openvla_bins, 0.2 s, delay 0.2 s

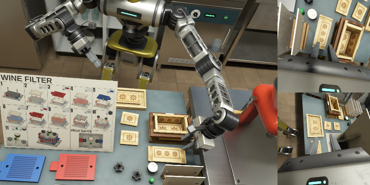R -175 -123 978, 57 75 33, 11 33 -94, 38. L 179 194 882, -47 52 71, -2 -81 58, 27. Base. Camera 883, 12 -64 -76

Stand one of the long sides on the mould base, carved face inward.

128 128 128 128 128 128 89 130 137 135 121 130 129 174 128 128 128
